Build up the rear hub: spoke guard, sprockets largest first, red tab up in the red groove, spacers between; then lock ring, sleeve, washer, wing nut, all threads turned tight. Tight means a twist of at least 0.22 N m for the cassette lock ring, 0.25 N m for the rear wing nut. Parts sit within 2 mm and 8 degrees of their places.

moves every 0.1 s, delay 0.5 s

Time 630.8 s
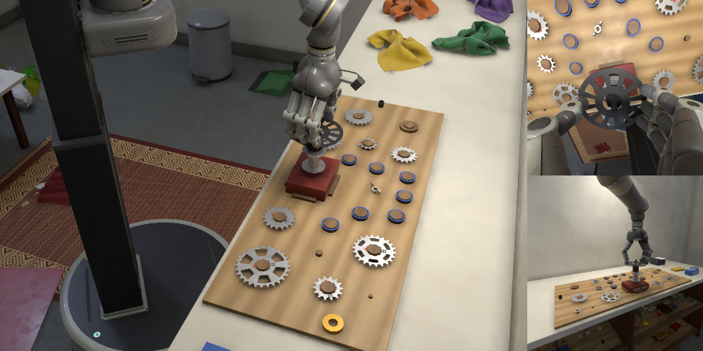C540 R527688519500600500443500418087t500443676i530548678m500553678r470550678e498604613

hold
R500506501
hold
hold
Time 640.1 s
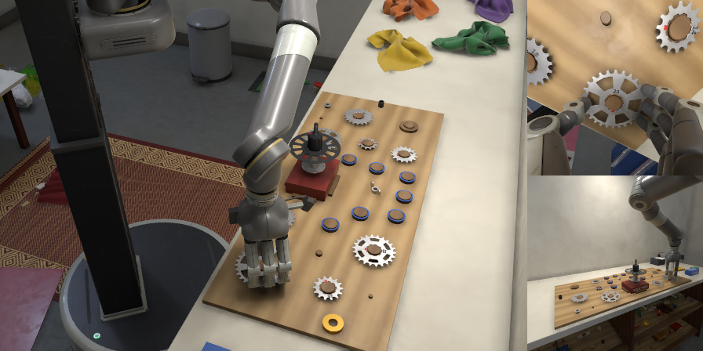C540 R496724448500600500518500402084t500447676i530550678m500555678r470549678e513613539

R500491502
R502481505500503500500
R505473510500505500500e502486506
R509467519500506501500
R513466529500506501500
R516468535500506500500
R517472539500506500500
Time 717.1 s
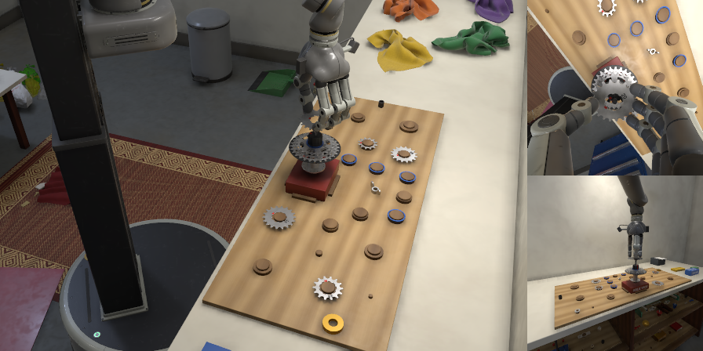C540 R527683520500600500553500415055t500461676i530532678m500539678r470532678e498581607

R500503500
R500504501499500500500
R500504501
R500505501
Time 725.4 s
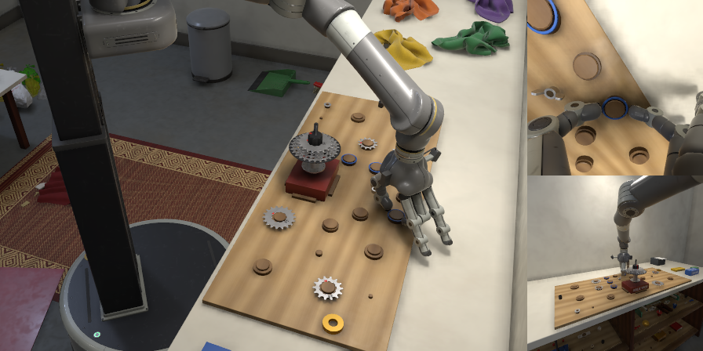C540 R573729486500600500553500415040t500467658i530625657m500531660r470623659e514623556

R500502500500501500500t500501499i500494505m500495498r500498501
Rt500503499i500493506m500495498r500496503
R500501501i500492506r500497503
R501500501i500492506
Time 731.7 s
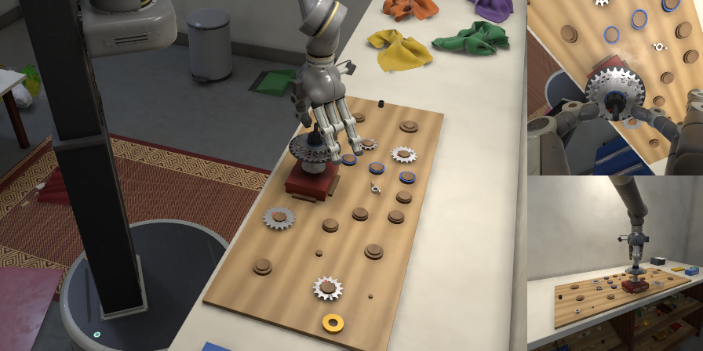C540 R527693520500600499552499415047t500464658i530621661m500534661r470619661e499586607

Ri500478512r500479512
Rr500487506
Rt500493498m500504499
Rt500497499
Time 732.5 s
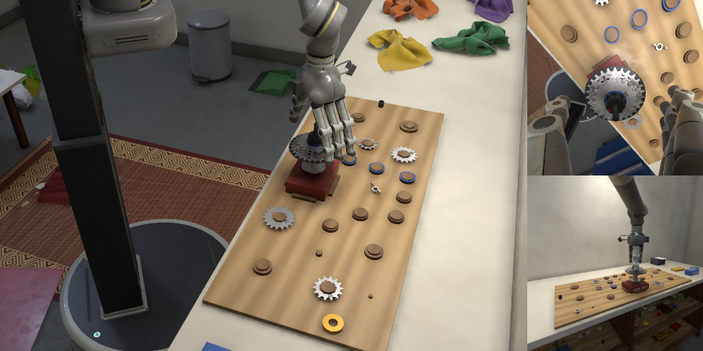C540 R527693520500600499552499415152t500410677i530592678m500589678r470591678e500586607

R499492498t500508499i500489499m500490499r500490499
R498494496500502500500t500507500i500489500m500489500r500489500
R496496494t500506500i500488500m500488500r500488500
R495499492500501500500t500507499i500487500m500487500r500488500
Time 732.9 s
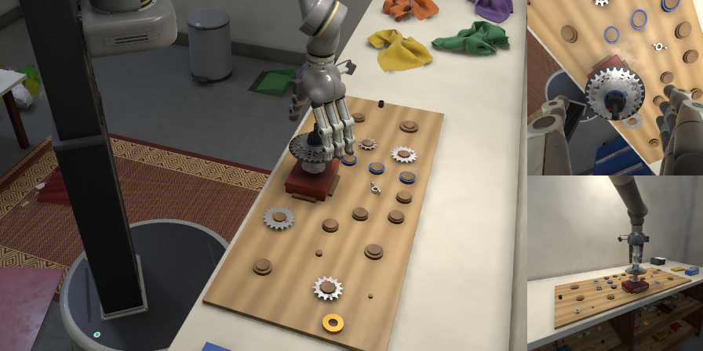C540 R527692520500600499553499415143t500415677i530582679m500582679r470582679e499586608

R494501490500502500500t500507499i500488500m500488500r500488500
R493504489t500508499i500488500m500488500r500488500
R492506488500501500500t500509500i500488500m500488500r500488500
R491507486500502500500t500510500i500488500m500488500r500488500
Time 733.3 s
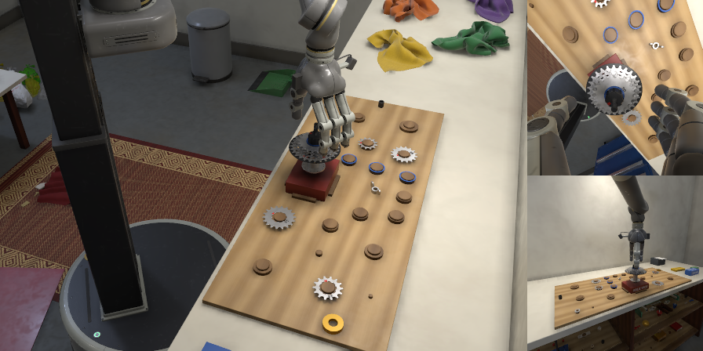C540 R526689519500600499550499414121t500424676i530570678m500569678r470570678e499583607

R491508485t500511500i500488500m500488500r500488500
R491510484500501500500t500511500i500489500m500495500r500489500e508508487
R490511484500502500500t500511500i500495500m500495500r500495500
R490511484t500510500i500496500m500496500r500496500
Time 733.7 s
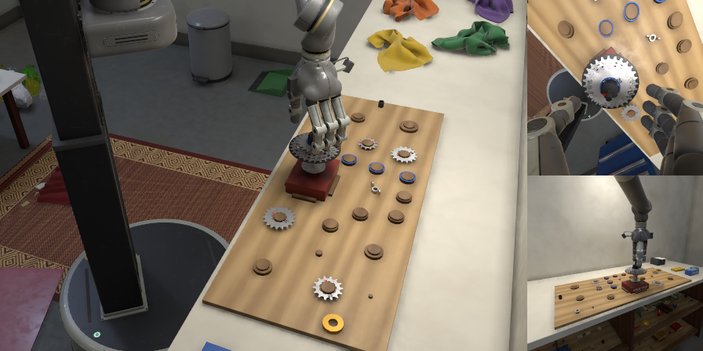C540 R523689514500600499549499413099t500432676i530555678m500554678r470555678e502583603

R490512484500501500500t500512500
R489513484500502500500t500501500i500499500m500499500r500499500
R490512484t500503500i500497500m500497500r500497500
R491512485499502500500t500503500i500499500m500499500r500499500
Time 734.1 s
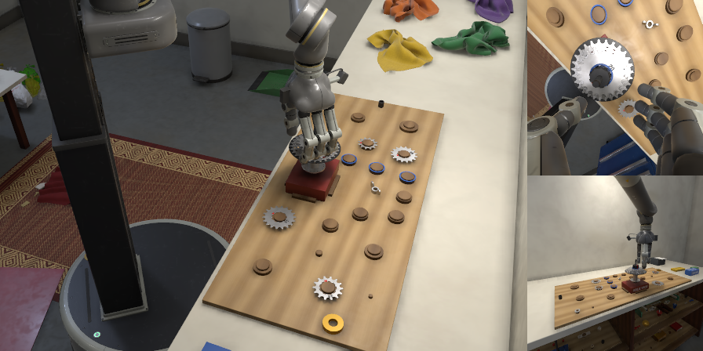C540 R519693507500600500547500412076t500443676i530542678m500543678r470542678e505587596

R491513485t500505500
R491515485500501500500t500505500
R491515486500502499500t500501500e506512485
R491515487t500503500i500498500m500498500r500498500e505513486
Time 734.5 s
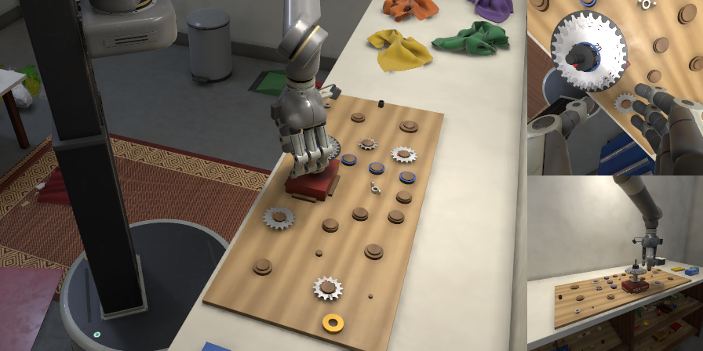C540 R514698499500600500544500410064t500452676i530540678m500540678r470540678e509590589

R492517488500502500500i500501500m500501500r500501500e504513487
R493518490t500503500i500499500m500499500r500499500
R494517491499501500500i500501500m500501500r500501500
R496515493499502500500t500501500
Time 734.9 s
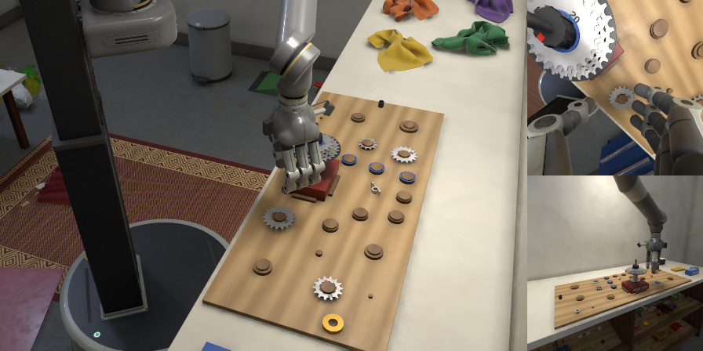C540 R510704492500600500542500409059t500456676i530539678m500539678r470539678e512594582

R497516496500502500500
R498515497
R499513498
R499510500
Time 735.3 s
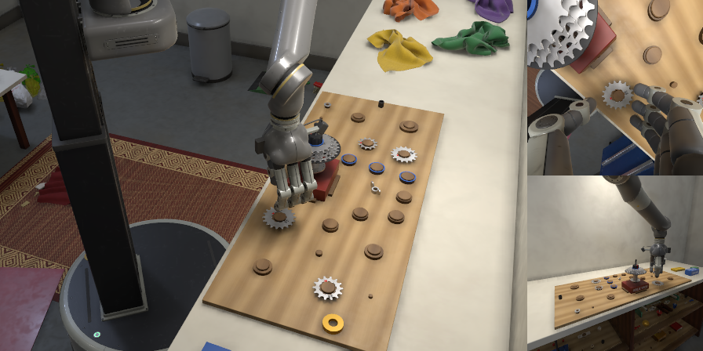C540 R507711487500600500540500408057t500458676i530538678m500538678r470539678e514600576

R499508501
R500505501
hold
hold
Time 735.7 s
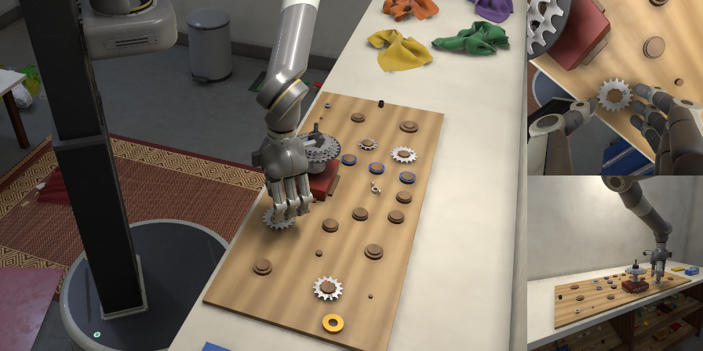C540 R506717485500600500538500408057t500458676i530539678m500539678r470539678e514605573

R501506500
R501512500
R500511500
R500508501
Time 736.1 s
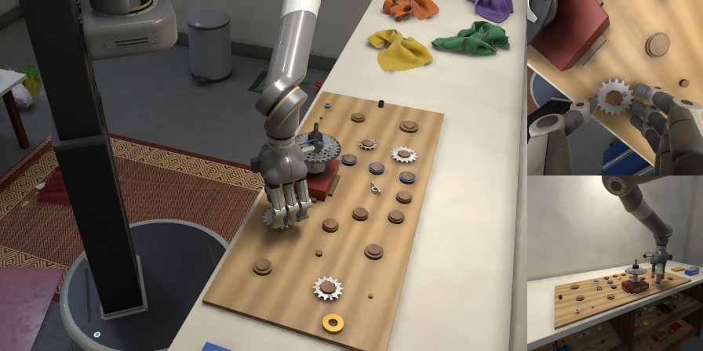C540 R505720485500600500538500408057t500458676i530539678m500539678r470539678e514606573

hold
hold
hold
Rt500504500i500496500m500496500r500496500
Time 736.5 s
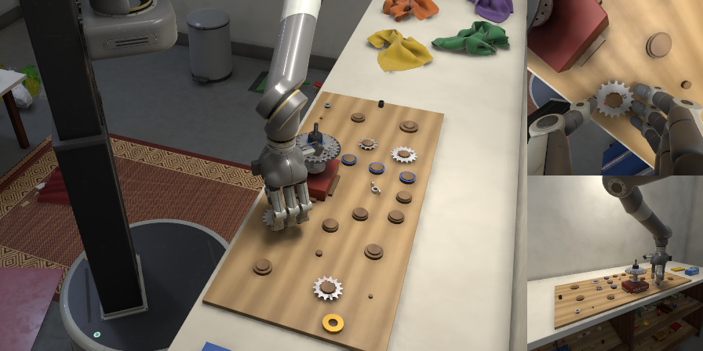C540 R505723485500600500538500408057t500458676i530539678m500539678r470539678e514608572

R500503501t500512500i500488500m500488500r500488500
Rr500488500
Rt500512500i500488500m500488500r500488500
Rt500500499i500488500m500499500r500488500
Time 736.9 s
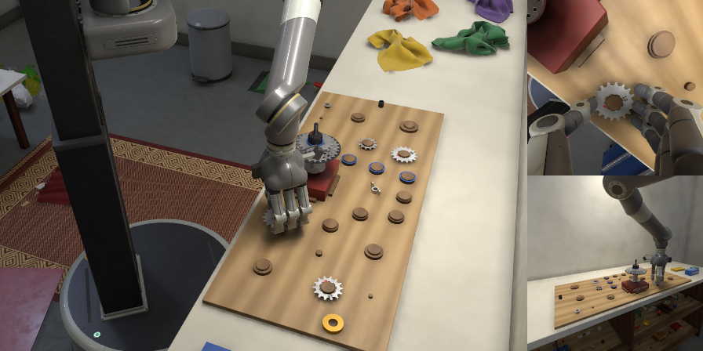C540 R505724485500600500538500408057t500459676i530539678m500539678r470539678e514609572

Rt500505498i500500499m500496499r500499499
Rt500510497i500499498m500494498r500498498
Rt500515496i500499498m500493498r500497497
hold
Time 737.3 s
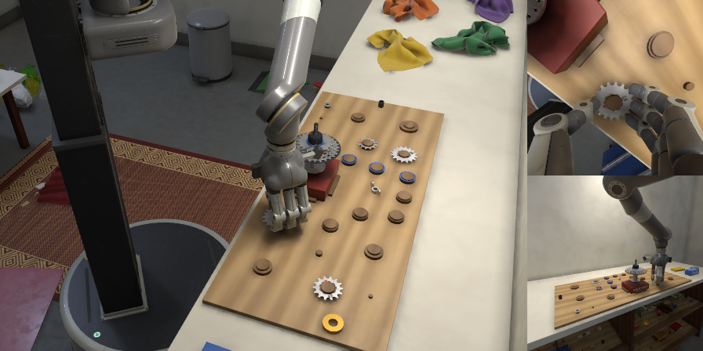C540 R505723485501600500538499408048t500464677i530528678m500536679r470529679e514609572

hold
Rt500513497
hold
hold
hold
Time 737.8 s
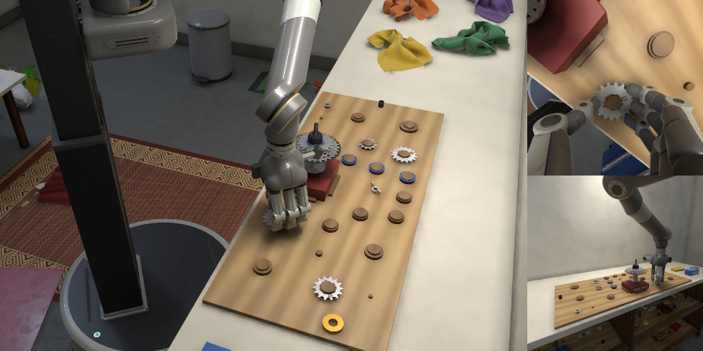C540 R505724485501600500538499408048t500465676i530526678m500536678r470528678e514609572

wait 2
R500502500
R500501500
R500499501
R500495501
R500491501
R500482501500498500500
R502471503500496500500e499478507
R504461507500495500500e496471513
R507456511500494500500e494465516
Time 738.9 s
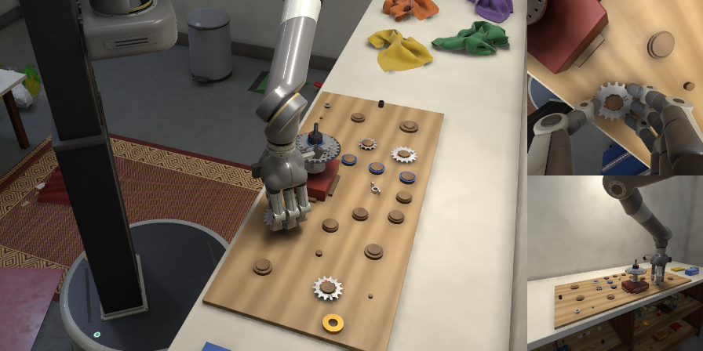C540 R505723485500600500538500408048t500465676i530527678m500537678r470528678e514608572

R510455517500494501500e491465520
R514455522500494501500e487462526
R517460527500494501500e485469528
R519463530501495500500e483472531
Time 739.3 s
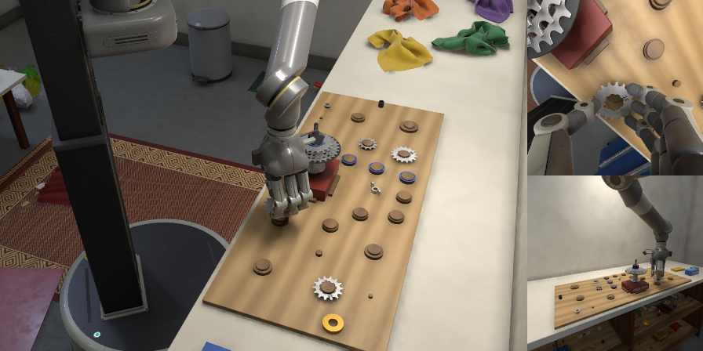C540 R506710486501600500543499410048t500465676i530527678m500537678r470529678e514598575

R521465532501494500500e481474530
R521468533500494501500
R520474533500494501500
R519482531501494501500
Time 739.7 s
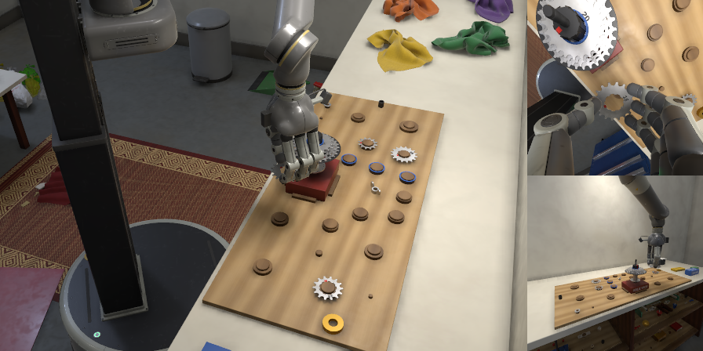C540 R512690495501600499551499414048t500465676i530527678m500537678r470529678e508583587

R517494526501494500500
R513507520500495500500
R509521514500495500500e501513506
R505530508501495500500e506518502
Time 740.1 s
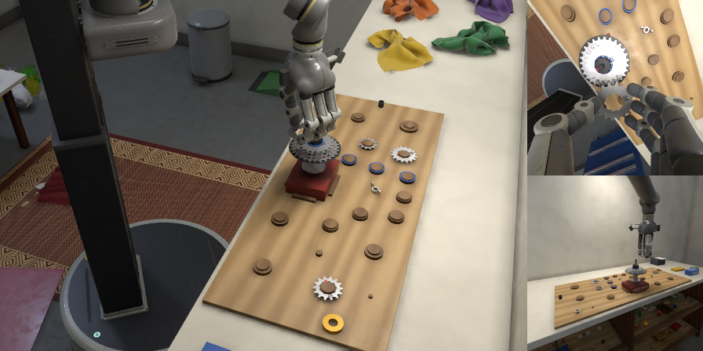C540 R521676510501600499559499419048t500465676i530527678m500537678r470529678e499574601

R503529504
R500523501500499500500
R499513501
R500505501
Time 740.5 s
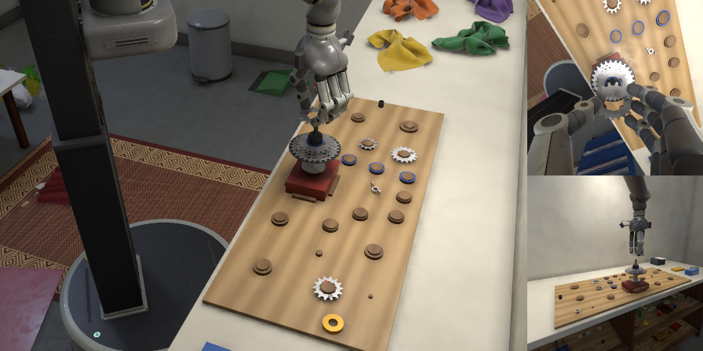C540 R527678519500600499565499424048t500465676i530527678m500537678r470529678e496575607

hold
hold
R500502501500499499500
R500503501
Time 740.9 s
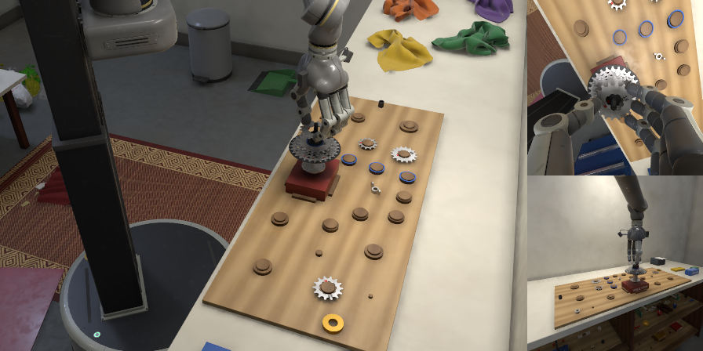C540 R527688520500600500567500426048t500465676i530527678m500537678r470529678e499581606

R500504501
R500505501
R500506500
R500506500
R500504500
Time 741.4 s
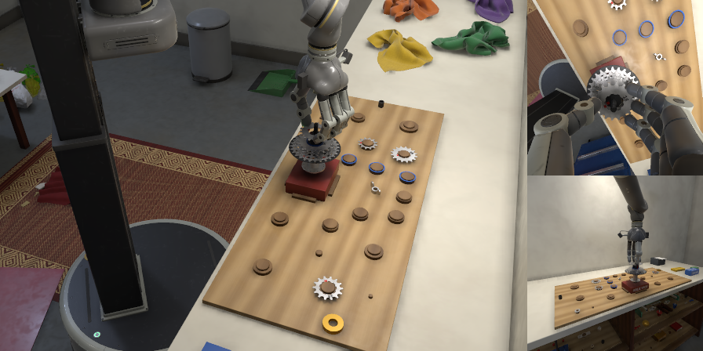C540 R527688520501600500568499427048t500465676i530527678m500537678r470529678e498581606

hold
hold
R500506501
R500510501
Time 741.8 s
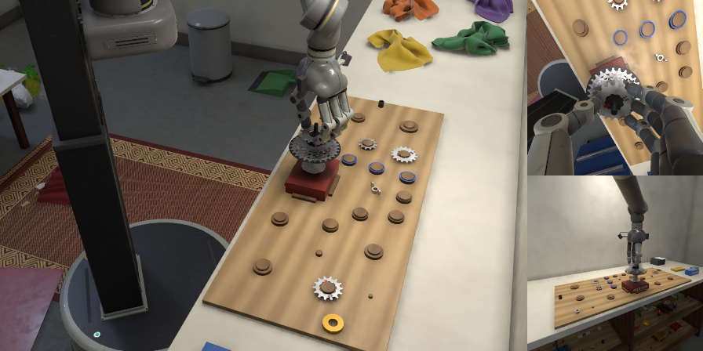C540 R527690520501600500568499427048t500465676i530527678m500537678r470529678e499582606

R501509500
R501506501
R500504501
hold
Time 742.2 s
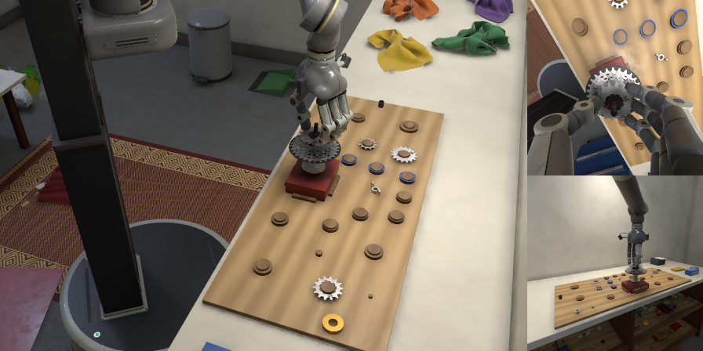C540 R527691520501600500568499427048t500465676i530527678m500537678r470529678e499583606

hold
hold
Rt500509499i500501500m500494500r500500501
Rt500496504i500525505m500509504r500522505
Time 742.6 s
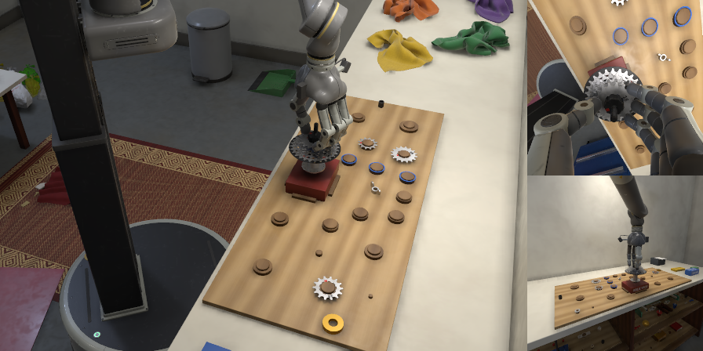C540 R527694520501600500568499427048t500465676i530527678m500537678r470529678e500584606

Rt500467507i500563499m500525505r500558501
Rt500448502i500579489m500546501r500577489
Rt500448498i500567480m500545497r500574475
Rt500464494i500538482m500531495r500546476
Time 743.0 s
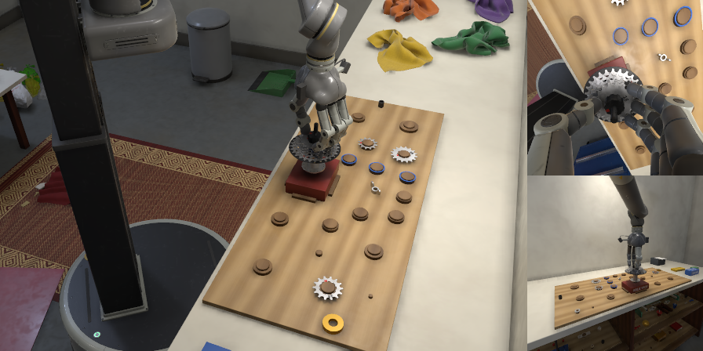C540 R527694520501600500568499427048t500465676i530527678m500537678r470529678e500584606

Rt500484495
Rt500491496i500512491r500509493
Ri500509493
R500499500t500505499m500492500
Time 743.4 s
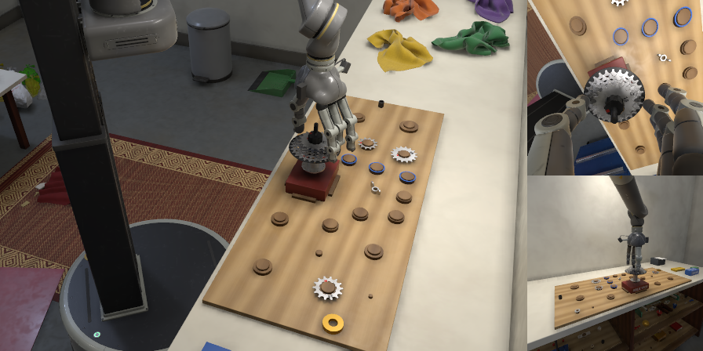C540 R527694520501600500568499427127t500426682i530602673m500576682r470601673e500584606

R500495500t500511500m500489500
R501492501t500511500m500489500
R502491501t500509499m500490499e498496501
R504493501500501500500t500507499m500490499
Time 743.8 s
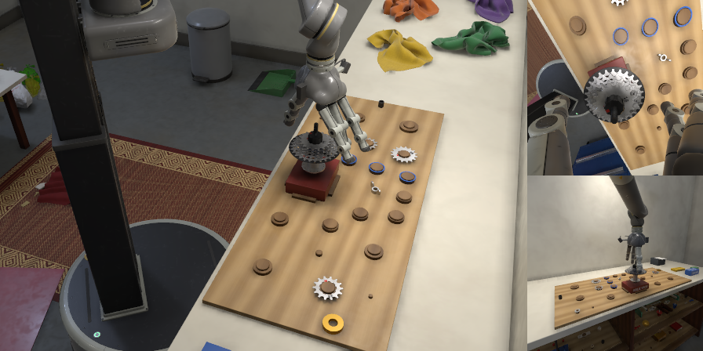C540 R527694520501600500568499427152t500409676i530622659m500590678r470625657e500584606

R507495501t500507499m500490499
R510497500500501500500t500507500m500489500
R512500500t500507500m500488500
R514502501500501500500t500507500m500487500
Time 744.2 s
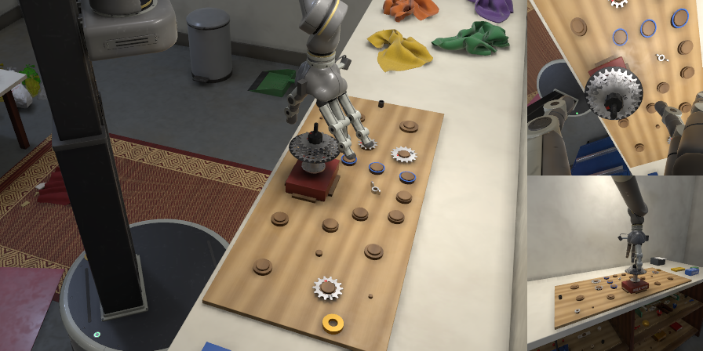C540 R528691520501600500568499427133t500420676i530625657m500577679r470625657e499582606

R516504501t500508500m500488500
R518506501500501500500t500509500m500488500
R520507501t500509500m500488496
R521508501500501500500t500509500m500488491e505512496
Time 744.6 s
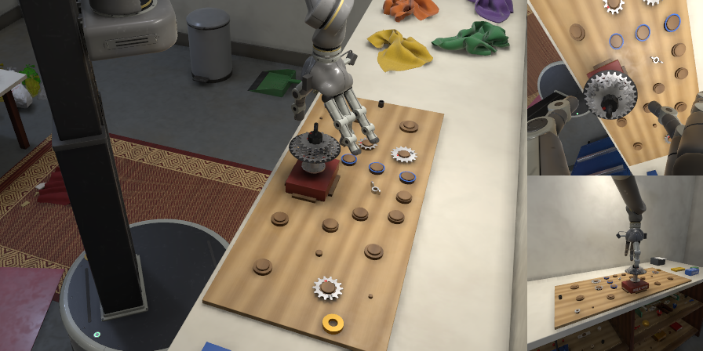C540 R532689520501600500567499426113t500427676i530625657m500563678r470625657e499582606

R521509501t500509500m500487485e505513496
R521510501t500510500m500488486e505512495
R521510501500501499500t500510500m500491491
R521510501t500509498m500497496
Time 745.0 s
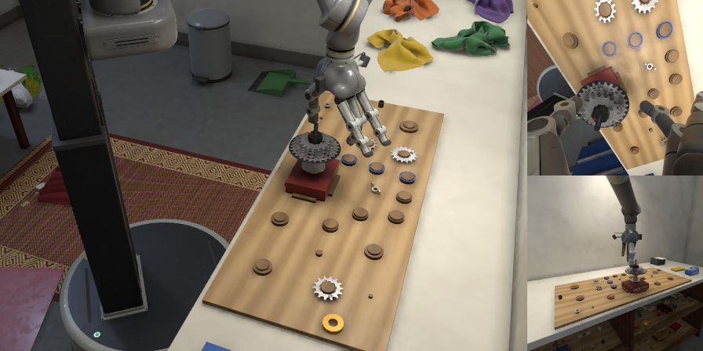C540 R539691520501600500566500425089t500436676i530625657m500549677r470625657e501585604

R520511500t500511491m500498499
R520511501500501500500t500512486
R521510501t500512484
R521510501t500510491m500498499
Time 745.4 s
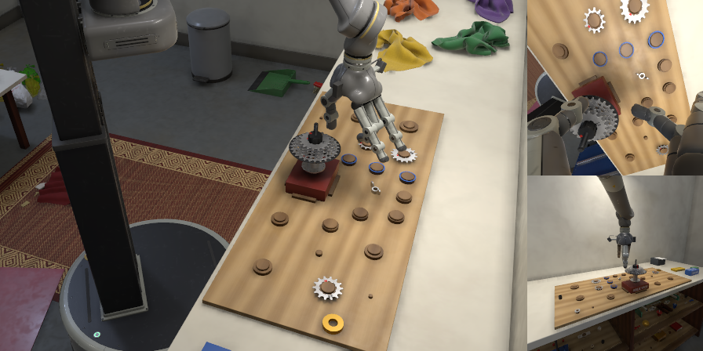C540 R549695520500600500565500424063t500446676i530625657m500533661r470625657e504591601

R521511501500501499500t500501502i500498501m500495498r500498502e504513493
R520511501t500497502i500499500m500500499r500499500e504515493
R520511501t500500497i500501499m500501500
R521511501500501499500t500502495r500501499
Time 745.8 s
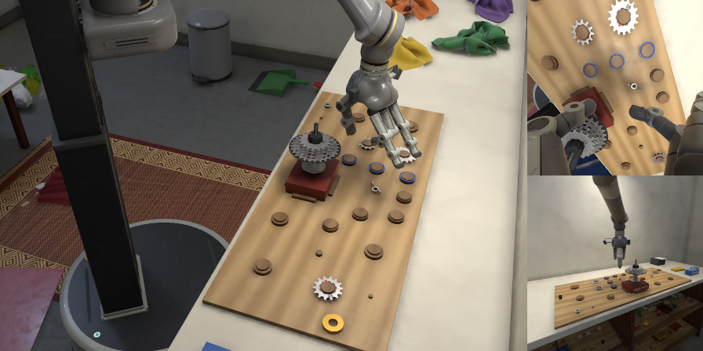C540 R558699520500600500564500423047t500461664i530625657m500531660r470625657e506596597

R520511500t500504496i500501499
R519512501t500499500i500499501m500498500r500504496
R519513501499501500500t500501501i500495504m500495499r500501499
R519514501t500502500i500501500m500501501r500503497
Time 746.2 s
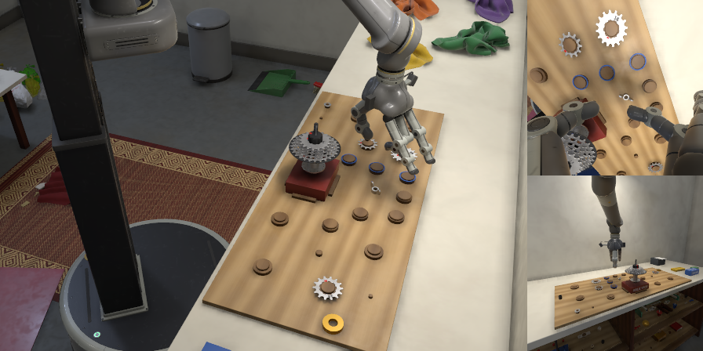C540 R567703521500600500563500422043t500463662i530623658m500529659r470621660e508602593

R518516500500501499500r500503497
R516517501m500503501r500505496
R514517501500501499500e501516490
R512516501
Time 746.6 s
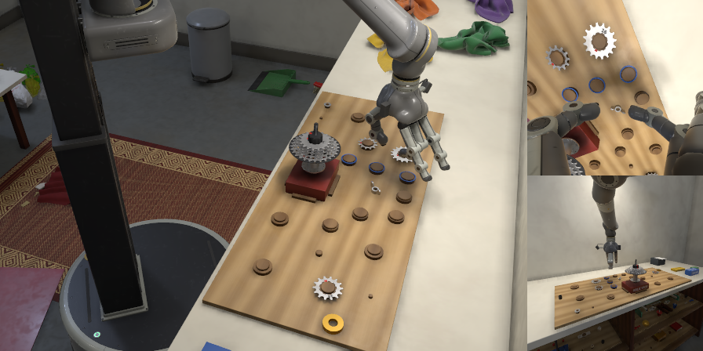C540 R576708521500600500562500421041t500465658i530624657m500529659r470621660e511608587

R509517500
R506516500500501499500
R503514500
R501512501
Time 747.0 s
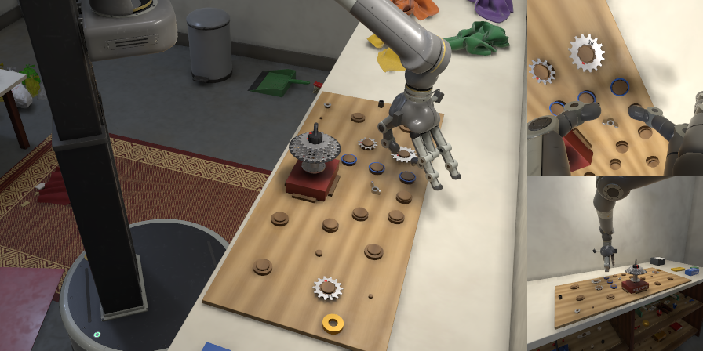C540 R583715521500600500561500421040t500467658i530625657m500530660r470623659e512615581

R501510501
R501507500
hold
hold
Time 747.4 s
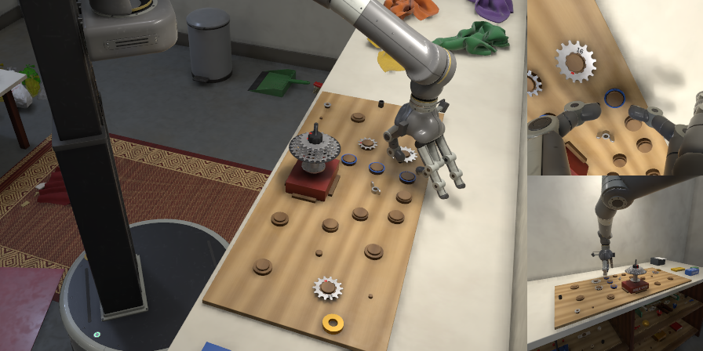C540 R586722521500600500560500420040t500467658i530625657m500530660r470625657e512619577

hold
R499506501
R499512501
R499512501
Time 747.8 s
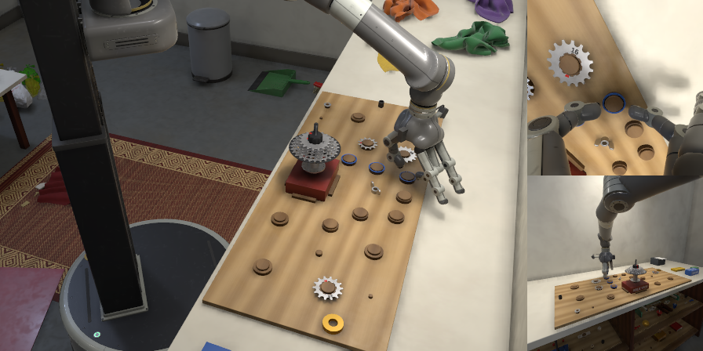C540 R587725521500600500560500420040t500467658i530625657m500530660r470625657e512621576

R500508500
R500504500
hold
hold
Rt500505500m500496500
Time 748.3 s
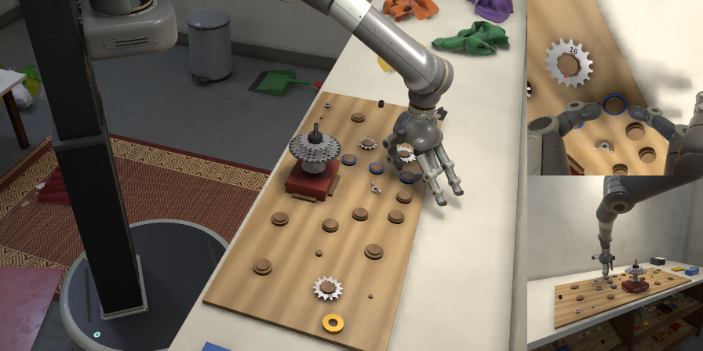C540 R586727521500600500560500420040t500467658i530625657m500530660r470625657e512623576

Rt500506500m500495500
Rm500495500
Rt500499500m500499500
Rt500500499i500498501m500496498r500498502
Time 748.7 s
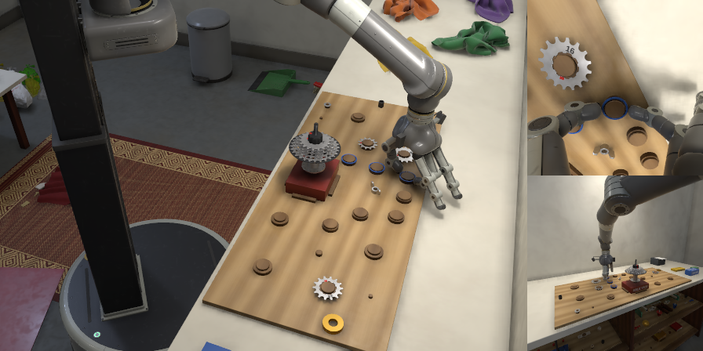C540 R586729521500600500560500420040t500467658i530625657m500530660r470625657e512623575

Rt500501498i500494505m500495497r500495504
Ri500493506r500493506
Rt500503499i500494505m500496499r500494505
R500500500i500493506r500492506
R500499500i500492506
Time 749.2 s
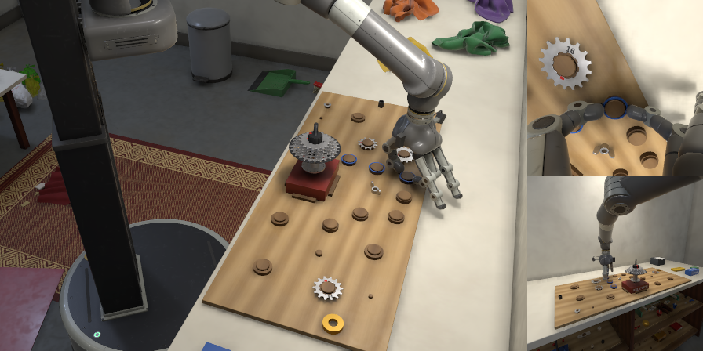C540 R586729521500600500560500420033t500471658i530625657m500527661r470625657e512623575

R500497501i500493505m500496499
R500495501t500503499i500497502r500495503
R499492501i500498501r500495503e501496503
R492484500i500498501m500496499e500490511
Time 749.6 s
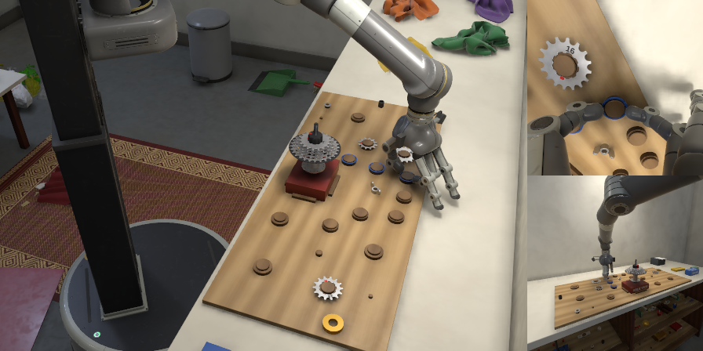C540 R586729521500600500560500420032t500471657i530618663m500526659r470618662e512623575

R483476500e499480520
R473469500e497472527
R464466500e493469532
R459465500
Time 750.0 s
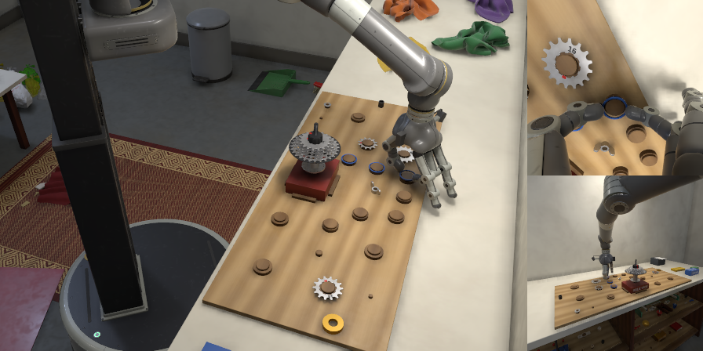C540 R586726521500600500560500420031t500471658i530611668m500525660r470611667e512622576

R458466500
R458467500e491467520
R458467500e489468519
R458467500e488468517
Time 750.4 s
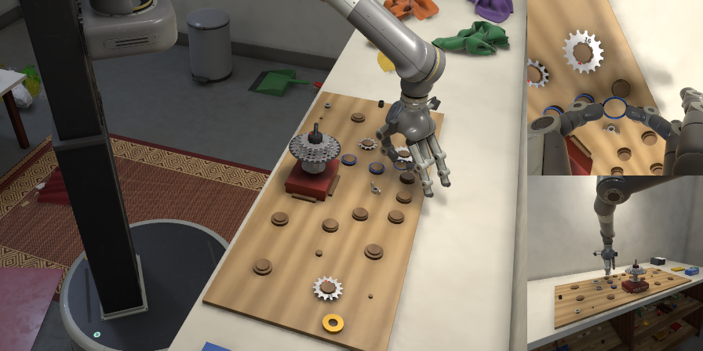C540 R577715521501600500560499420031t500471658i530609669m500525660r470609669e510610588

R458467499e488467513
R458469499e487469512
R459474499e487472511
R464483499e490479507
